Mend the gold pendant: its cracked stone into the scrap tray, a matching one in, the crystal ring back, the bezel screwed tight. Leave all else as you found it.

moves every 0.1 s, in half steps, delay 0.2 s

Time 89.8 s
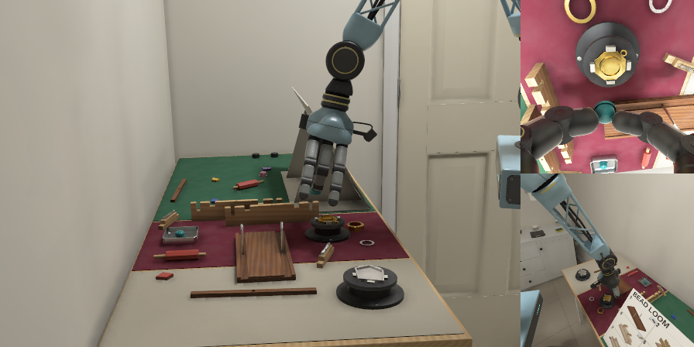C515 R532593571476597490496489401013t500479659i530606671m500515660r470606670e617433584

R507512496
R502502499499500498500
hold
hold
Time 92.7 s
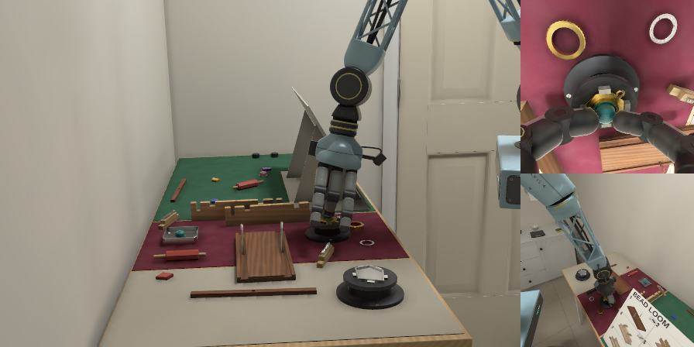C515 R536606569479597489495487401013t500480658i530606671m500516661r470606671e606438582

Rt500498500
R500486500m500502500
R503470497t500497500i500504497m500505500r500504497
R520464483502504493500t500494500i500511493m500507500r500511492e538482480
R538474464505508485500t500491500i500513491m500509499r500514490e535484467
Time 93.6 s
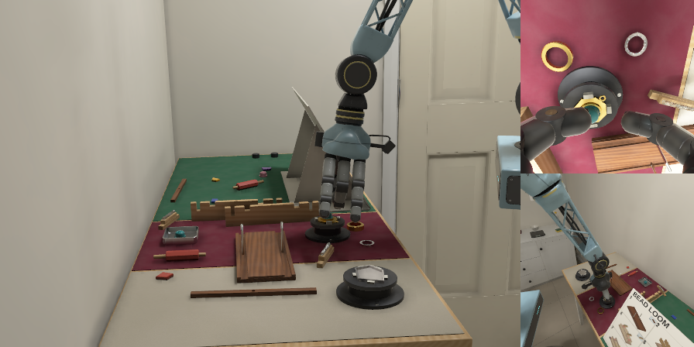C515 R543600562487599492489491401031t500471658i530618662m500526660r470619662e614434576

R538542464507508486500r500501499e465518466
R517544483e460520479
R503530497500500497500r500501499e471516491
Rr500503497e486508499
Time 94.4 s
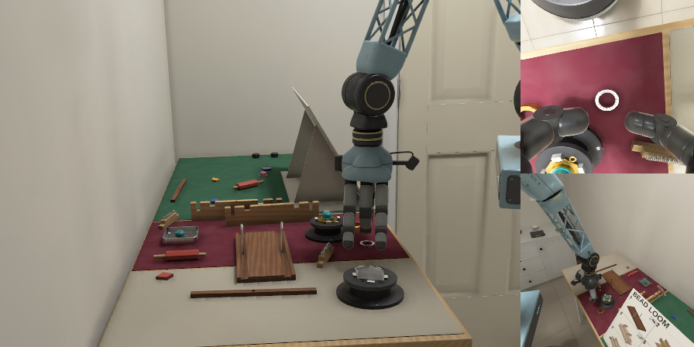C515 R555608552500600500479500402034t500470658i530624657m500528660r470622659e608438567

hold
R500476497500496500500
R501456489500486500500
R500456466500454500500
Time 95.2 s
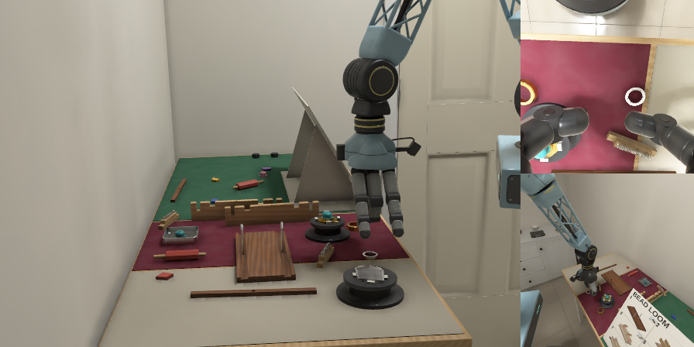C515 R554601545500600500510500400034t500470658i530624657m500528660r470622659e613435569

R500542482499478498500e461522483
R500530497498496501500
hold
hold
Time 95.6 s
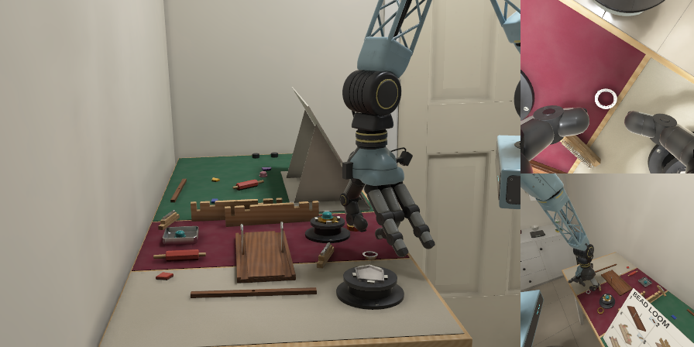C515 R554607536501600500548500412034t500470658i530624657m500528660r470622659e605439566

hold
R500522503
R500540503
R498546501
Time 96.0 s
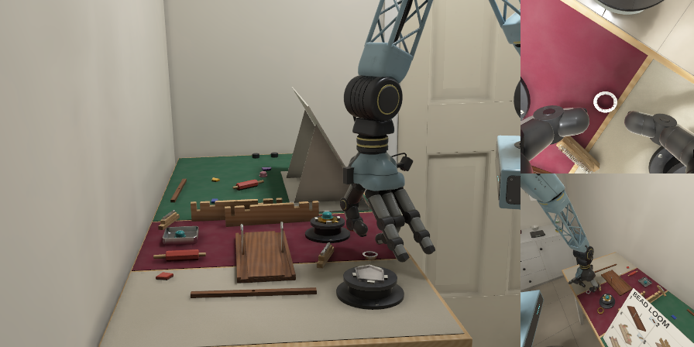C515 R554609536500600500548500412034t500470658i530624657m500528660r470622659e605440565

R497534500
R500518500500500500500
hold
R501500502
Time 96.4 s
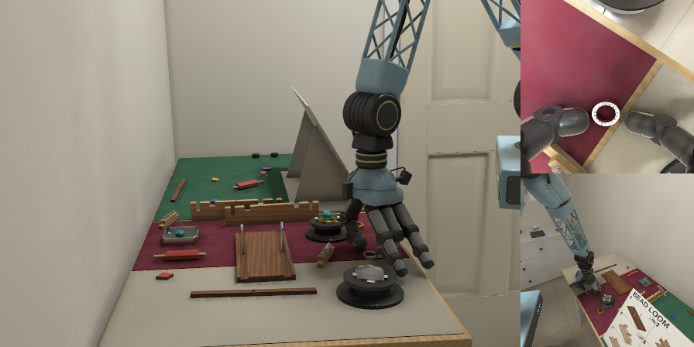C515 R554617536500600500548500412034t500470658i530624657m500528660r470622659e597444563

hold
hold
hold
Rt500504500m500496500r500503497
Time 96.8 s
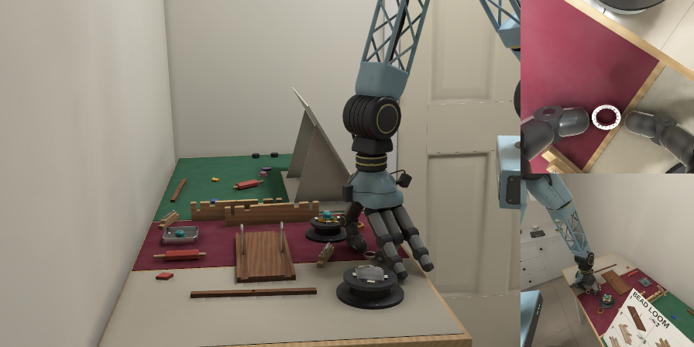C515 R554617536500600500548500412034t500470658i530624657m500528660r470622659e597444563

Rt500505500m500495500
Rt500505500m500495500
Rm500495500r500503497
Rt500503500m500495500
Rt500503500m500495500
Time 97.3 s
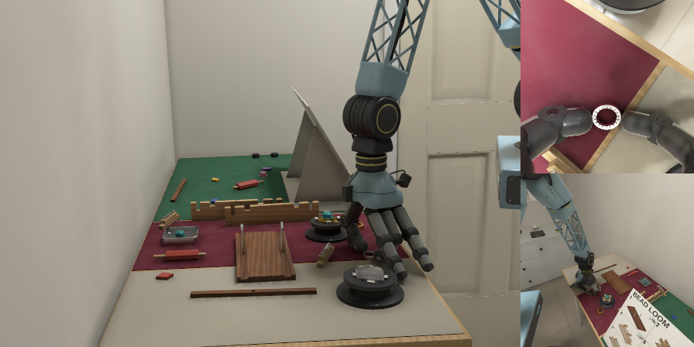C515 R554617536500600500548500412026t500474658i530624657m500523660r470621660e597444563

Rt500499499m500499499
Rt500501498i500498501m500496497r500502498
Ri500495505r500498501
R500496500t500503499i500493506m500496499r500496503
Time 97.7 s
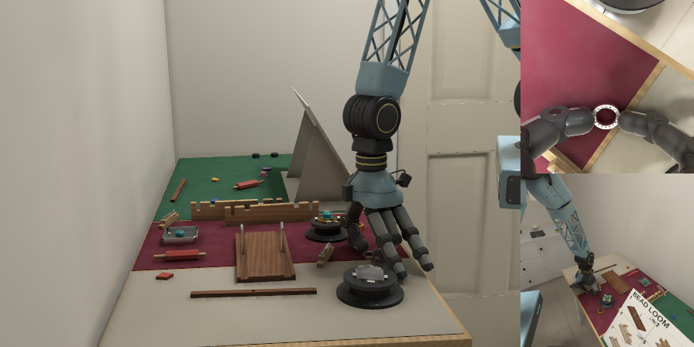C515 R554617536500600500548500412022t500475659i530624657m500521661r470621660e597444563

R500480500i500492506r500497502
R498460501i500492506r500499501
R497438505i500494504r500501499
R493424514i500493504
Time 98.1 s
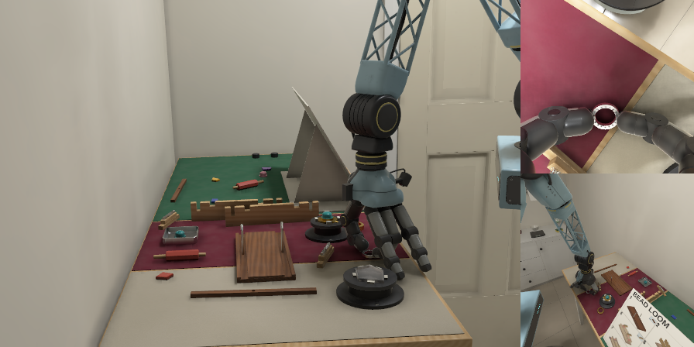C515 R554616536500600500548500412022t500475658i530617663m500520660r470613666e598443563

R479434542500498500500
R463454570500496500500i500494503r500497502
R451476587499494498500
R450486591500494500500r500495503
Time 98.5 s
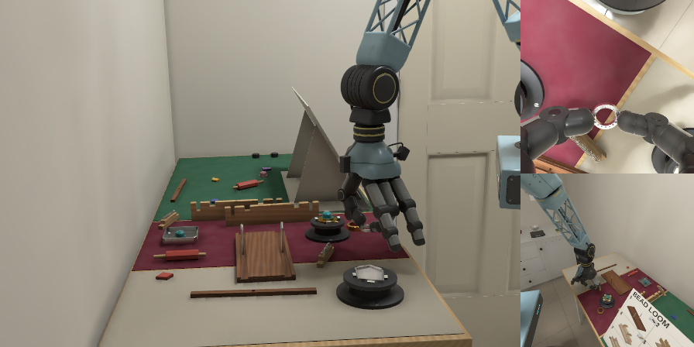C515 R552602540500600500549500413022t500475658i530608669m500520660r470614666e609437570

R453490592502494499500
R456490583e489504530
R466492567500498500500r500496502e493504522
R474494546501498502500
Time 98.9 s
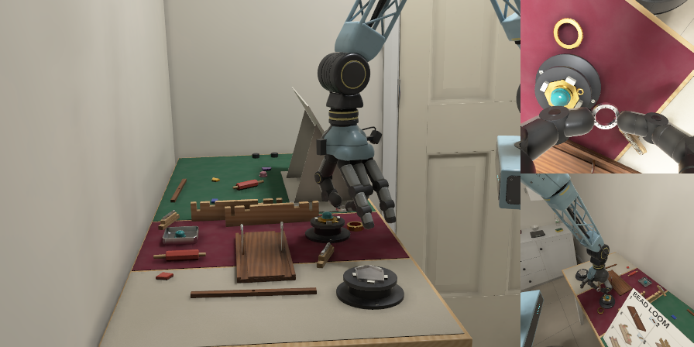C515 R542598558500600499553499415022t500475658i530605670m500520660r470609669e608437580

R487496525501498502500
hold
hold
hold
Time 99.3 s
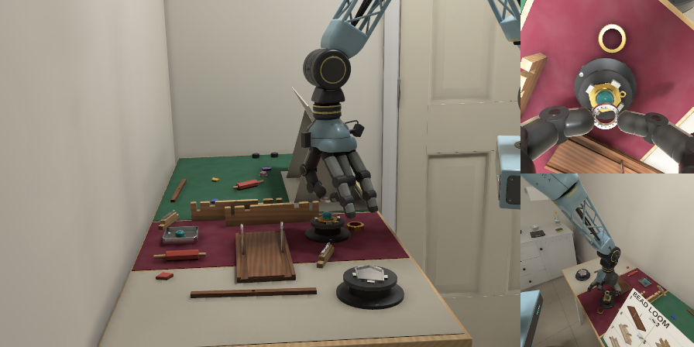C515 R536597569500600499554499416022t500475658i530605670m500520660r470605671e607438584

R498518501
R498534501
R500540500
R500534500
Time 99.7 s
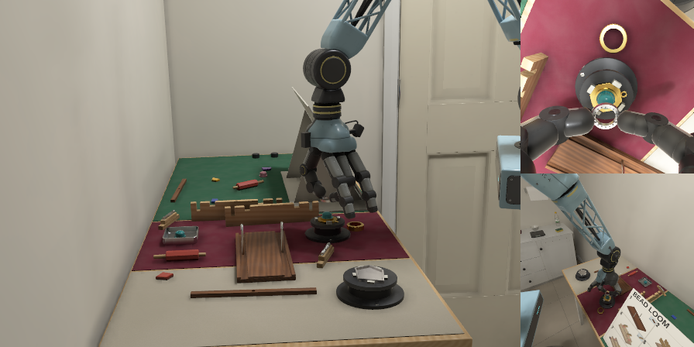C515 R536598569500600500554500416022t500475658i530605670m500520660r470605671e606438584

R501526502
R501520502
R500510500
hold
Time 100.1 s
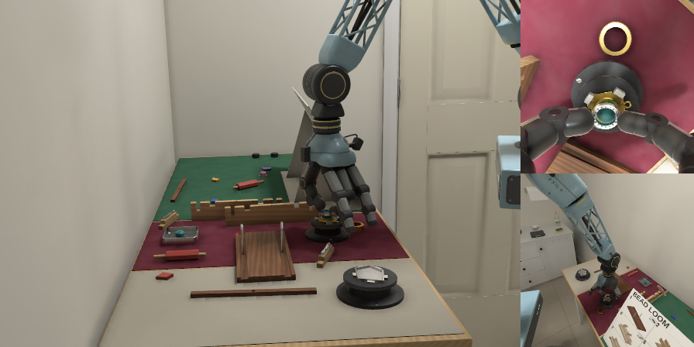C515 R536605569500600500554499416022t500475658i530605670m500520660r470605671e600441584

hold
Rt500502499
Rt500501500m500499500
Rt500499500m500501500
hold
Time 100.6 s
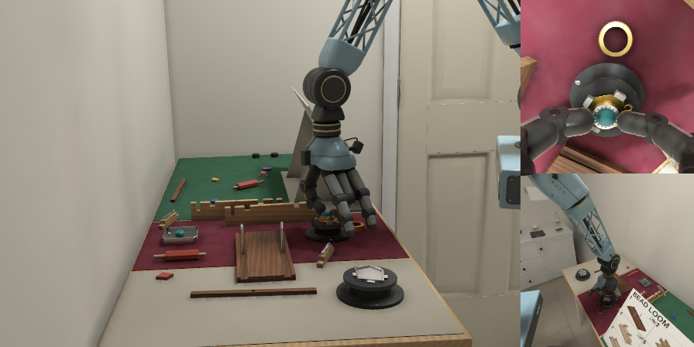C515 R536607569500600500554500416022t500475658i530605670m500520660r470605671e599442584

Rt500498500m500502500
R501498502
R500484500t500497500i500502499m500504500r500502499
R504470502t500494500i500510494m500507500r500511493
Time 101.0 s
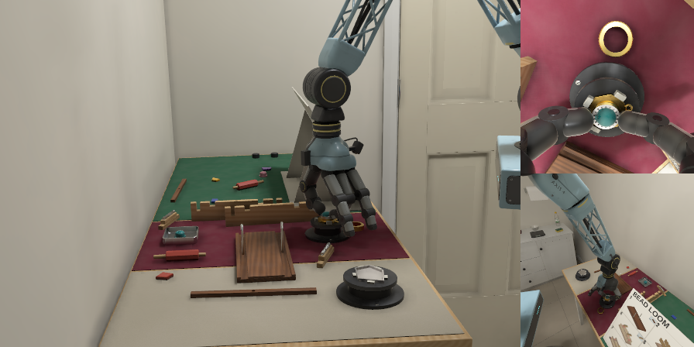C515 R536607569500600500554500416024t500474658i530605670m500521660r470605671e599442584

R523470512500502500500t500492500i500515491m500509500r500514491
R549484523500506500500t500495500i500514490r500514490
R570502535500508500500i500509493r500509493
R575514538500508500500i500505495r500505495
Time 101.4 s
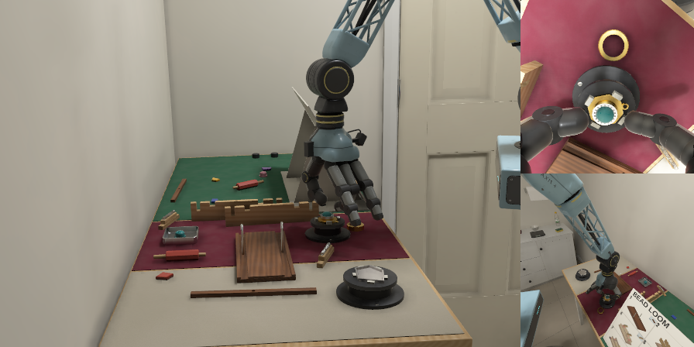C515 R539602570500600500553500415038t500468658i530617663m500529660r470617664e604439584

R557524529502506499500i500503497r500503497
R534528518i500502498r500502498
R514520507
R504506502500500500500r500501499
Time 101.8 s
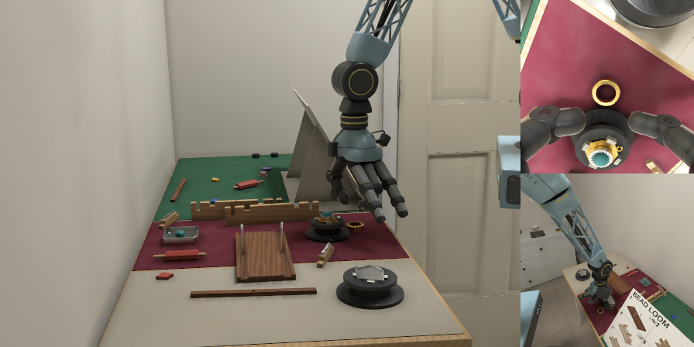C515 R552605577500600500549500413041t500467658i530623658m500531661r470623658e610436586

R500498500
hold
R500504500
R498522501
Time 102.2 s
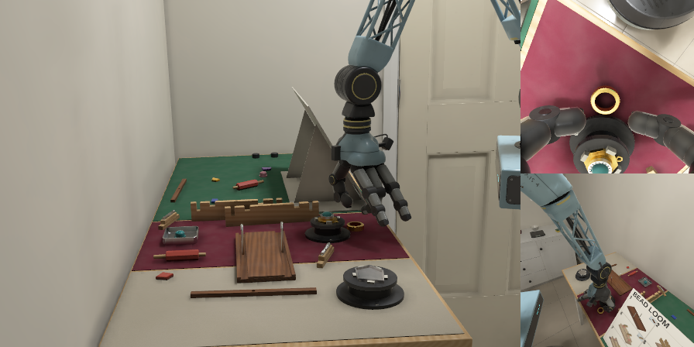C515 R554607577500600500549500413041t500467658i530624657m500531661r470624657e609437586

R496542501
R496546501
R500536500
R503518500
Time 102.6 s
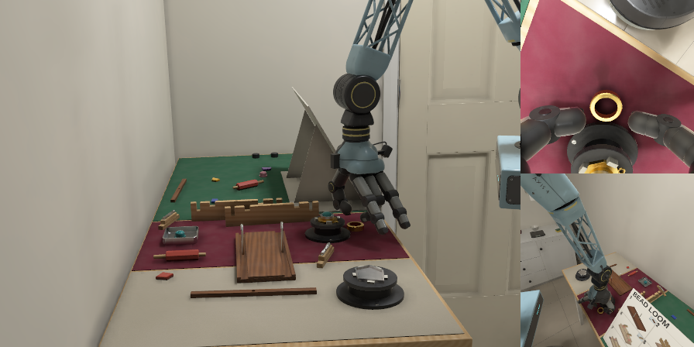C515 R553613577500600500549500413041t500467658i530624657m500531661r470624657e605439586

hold
hold
R500500500
Rt500503500m500498500
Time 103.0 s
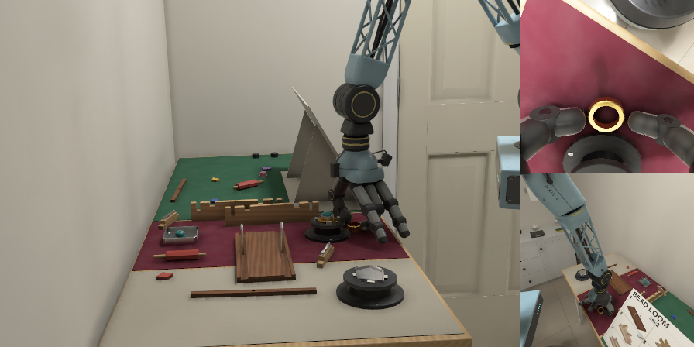C515 R553616578500600500549500413041t500467658i530624657m500531661r470624657e600441586

Rt500506500m500494500
hold
Rt500504500m500494500
Rt500503500m500494500
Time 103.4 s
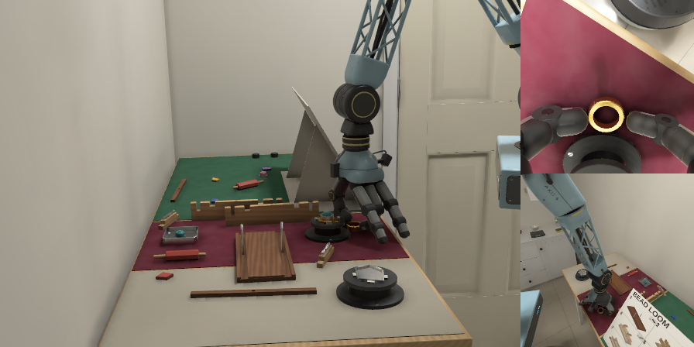C515 R553616578500600500549500413035t500470658i530624657m500528661r470624657e600441586

Rt500499499m500498498r500500501
Rt500501498i500496504m500495497r500495504
Ri500493506r500493506
R500496500t500503499i500492506m500495499r500492506
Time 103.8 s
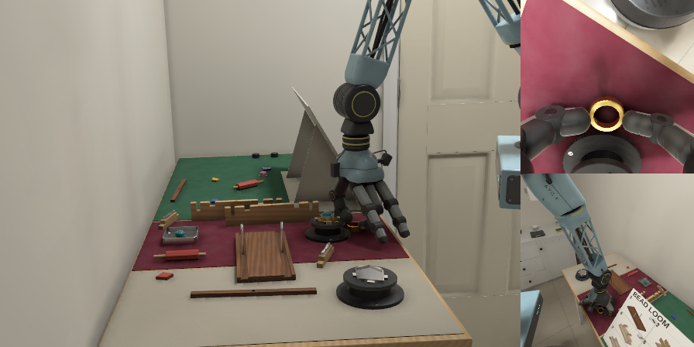C515 R553616577500600500549500413031t500471658i530624657m500525660r470624657e600441586

R500478500i500492506r500492506
R497456500500498500500i500492506r500492506
R490434495500482500500t500504499i500492505r500492505
R478424490500462500500i500492505m500495498r500492505e556472504
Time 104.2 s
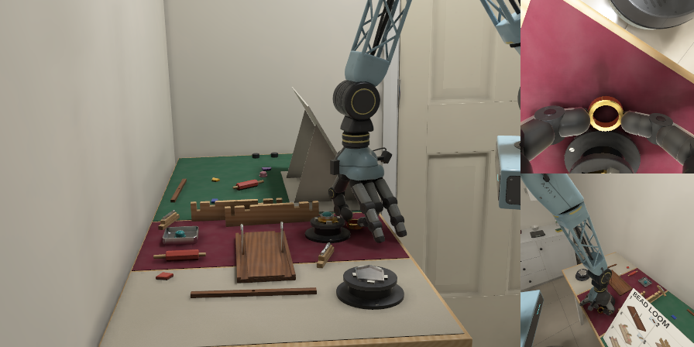C515 R553613577500600500549500413030t500471658i530615664m500524660r470615664e601441586

R462436480500436500500i500492505r500492505
R451456474500416500500i500493504r500494504
R444470472500408497500i500494504r500494504
R448472474500412500500
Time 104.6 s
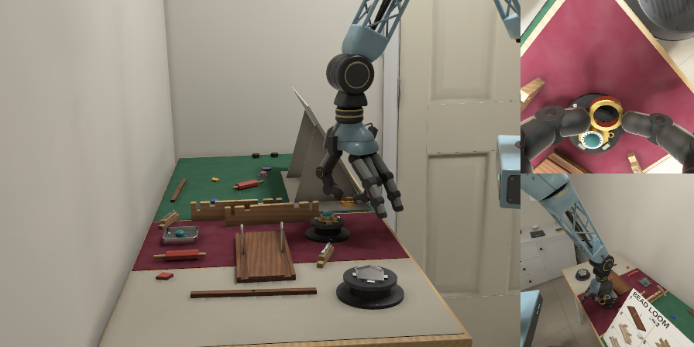C515 R547600574499600500575501434029t500471658i530605671m500524660r470605671e612435587

R459478477500428500500
R471486485500450500500
R483492493498474501500
hold
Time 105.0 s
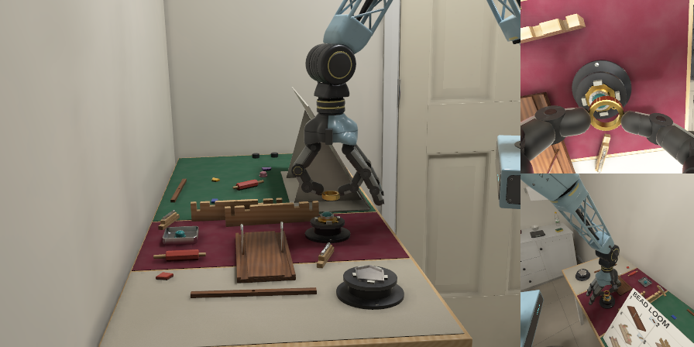C515 R538595570500600501599500486029t500471658i530601674m500524660r470601674e609437592

hold
hold
R496516501499500490500
R493532501499500480500
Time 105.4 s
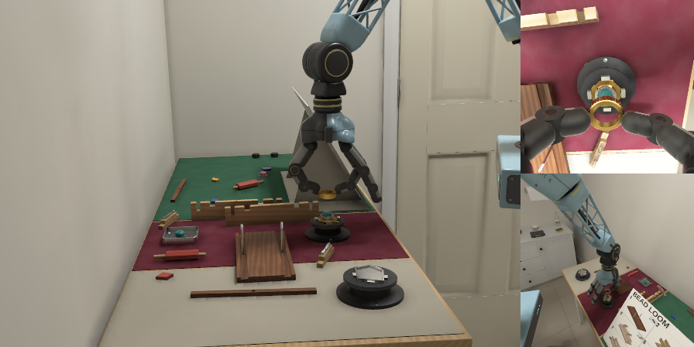C515 R536594569500600500600500493029t500471658i530601674m500524660r470601674e608437593

R489542499499500477500
R492536499499502480500
R497524500498500489500
R498518501499500496500
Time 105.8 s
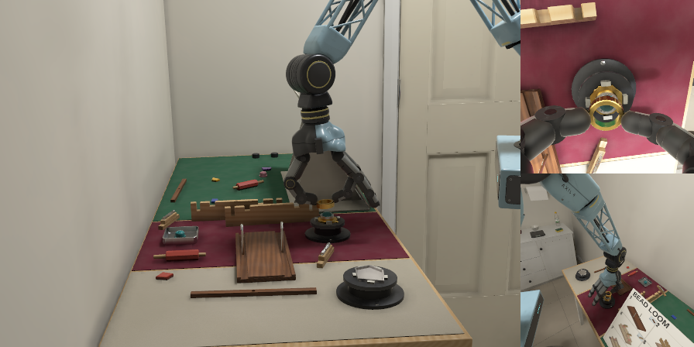C515 R535600569512599499599488493029t500471658i530601674m500524660r470601674e599443596

R500512500
R502508499e496502490
R506506500501500502500
R508502501501500504500
